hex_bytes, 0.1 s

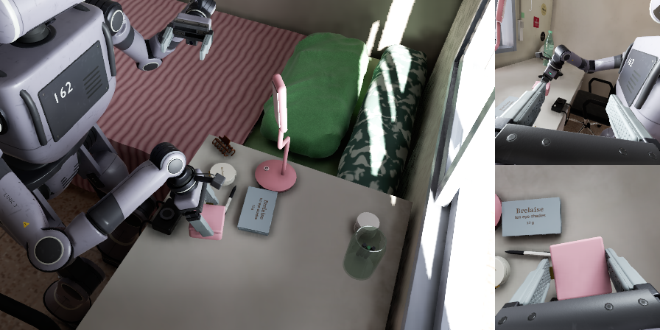R -42 931 666, 41 91 -3, -9 0 -100, 82. L -130 725 1052, -19 7 -98, -98 -4 18, 94. Camera 1027, 4 74 67, 100 -5 0

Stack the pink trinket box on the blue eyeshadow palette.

8C17328747D280684D3BA800800800800800800000
